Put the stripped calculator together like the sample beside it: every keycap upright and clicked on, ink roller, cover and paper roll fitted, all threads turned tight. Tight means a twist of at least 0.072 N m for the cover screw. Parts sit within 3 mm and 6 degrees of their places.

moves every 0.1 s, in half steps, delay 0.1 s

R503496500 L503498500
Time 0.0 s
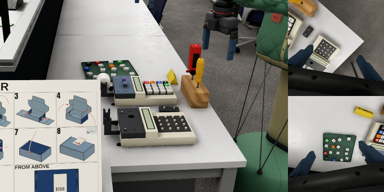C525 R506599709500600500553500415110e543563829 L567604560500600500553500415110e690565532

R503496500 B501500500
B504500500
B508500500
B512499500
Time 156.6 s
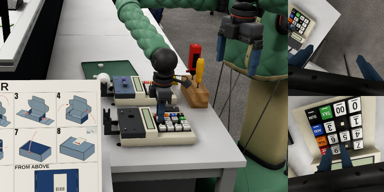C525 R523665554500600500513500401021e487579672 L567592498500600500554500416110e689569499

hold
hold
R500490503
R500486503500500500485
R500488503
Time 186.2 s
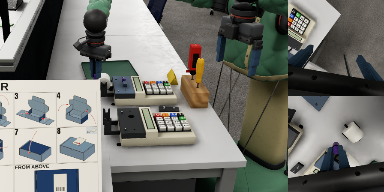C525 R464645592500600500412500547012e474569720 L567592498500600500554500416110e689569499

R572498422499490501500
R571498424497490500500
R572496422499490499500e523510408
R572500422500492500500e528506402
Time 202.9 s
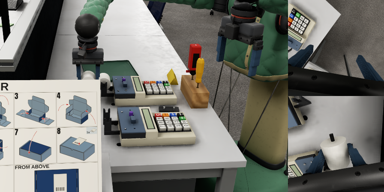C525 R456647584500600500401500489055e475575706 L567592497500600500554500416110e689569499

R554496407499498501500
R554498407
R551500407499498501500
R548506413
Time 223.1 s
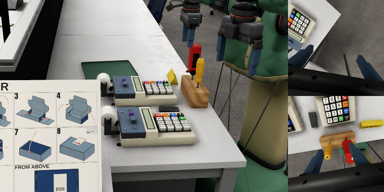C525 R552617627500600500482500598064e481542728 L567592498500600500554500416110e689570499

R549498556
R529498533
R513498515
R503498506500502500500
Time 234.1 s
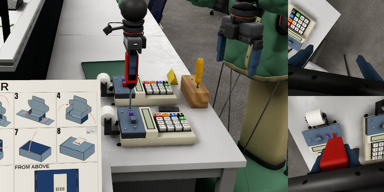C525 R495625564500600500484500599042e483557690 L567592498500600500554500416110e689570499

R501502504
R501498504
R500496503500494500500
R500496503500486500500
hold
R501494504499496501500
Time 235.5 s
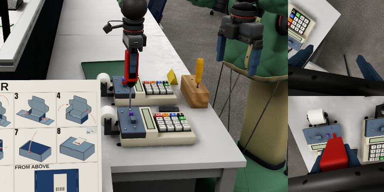C525 R496622563500600500478500598042e484556690 L567592498500600500554500416110e689569499

R512464428
R516480412
R515492406
R514504413
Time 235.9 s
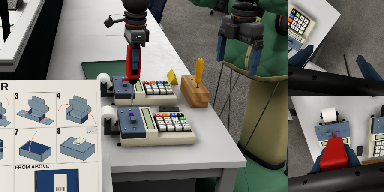C525 R498615549500600500478500597042e490554676 L567592497500600500554500416110e689570499

R513510423
R509518450499500501500
R505522474
R501514493
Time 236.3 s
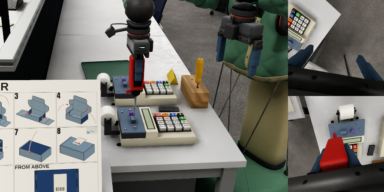C525 R500618533500600500478500598042e498558661 L567592497500600500554500416110e689569499

R500502500
hold
hold
R503502503
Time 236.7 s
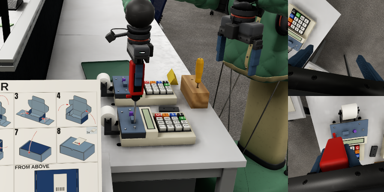C525 R500621531499600500478500598042e498559659 L567592498500600500554500416110e689569499

R501506501
R501508501
R501504504
R501502504
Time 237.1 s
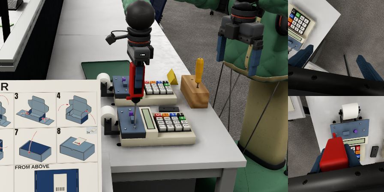C525 R500623531499600500478500598042e498560659 L567592497500600500554500416110e689569499

R500502503e511512480
R500504503
R501506501
hold
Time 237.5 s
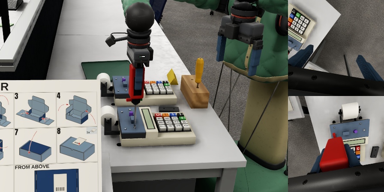C525 R500624531500600500478500598042e498560659 L567592498500600500554500416110e689569499

R500506503
hold
hold
hold
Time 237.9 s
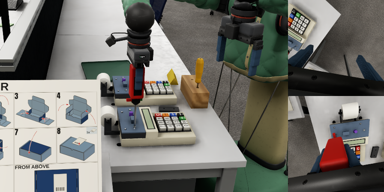C525 R500624531500600500478500598042e498561658 L567592498500600500554500416110e689569499

hold
hold
hold
R501508501
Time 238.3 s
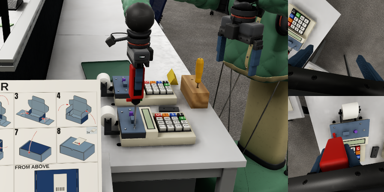C525 R500624531500600500478500598042e498561658 L567592498500600500554500416110e689570499

R501512501
R501514504
hold
R500514503
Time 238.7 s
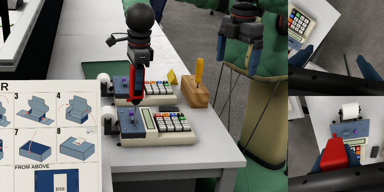C525 R500624531499600500478500598042e499561658 L567592498500600500554500416110e689569499

hold
hold
hold
hold
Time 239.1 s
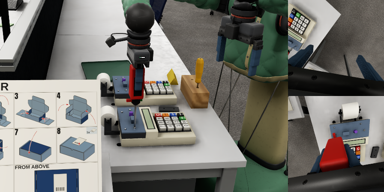C525 R500624531499600500478500598042e499561658 L567592498500600500554500416110e688570499

hold
hold
hold
hold
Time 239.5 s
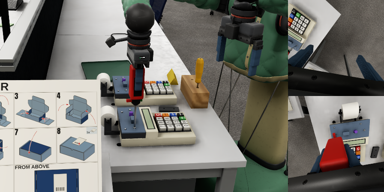C525 R500625531499600500478500598042e499561658 L567592498500600500554500416110e688570499

hold
hold
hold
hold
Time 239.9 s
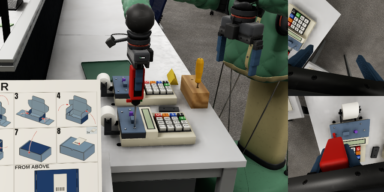C525 R500625531499600500478500598042e498561658 L567592498500600500554500416110e689570499

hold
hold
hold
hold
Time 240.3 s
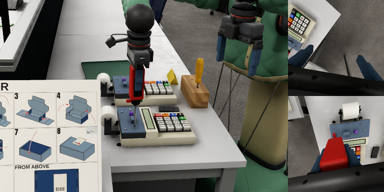C525 R500625531499600500478500598042e498561658 L567592498500600500554500416110e689570499

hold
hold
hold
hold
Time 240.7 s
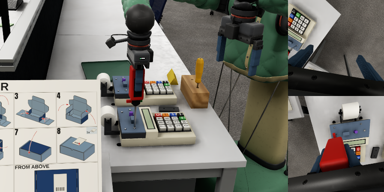C525 R500625531499600500477500597042e498561658 L567592498500600500554500416110e689569499

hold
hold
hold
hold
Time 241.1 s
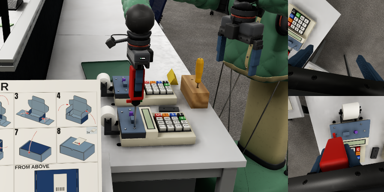C525 R500625531499600500476500597042e498561658 L567592498500600500554500416110e689569499

R500506503500504500500
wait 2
R500502503
R500498503500502500500
R501496504500494500500
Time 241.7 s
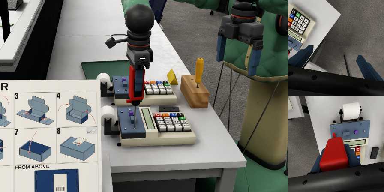C525 R500625531500600500476500597042e498561658 L567592498500600500554500416110e689570499

R501496504499486501500
R501494504499488501500
hold
R500488503
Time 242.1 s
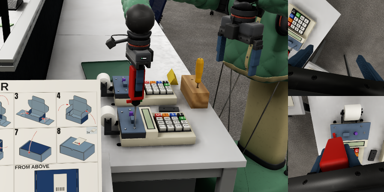C525 R500625531499600500469500595042e498561659 L567592498500600500554500416110e689569499

R500484503
hold
R503492503
hold
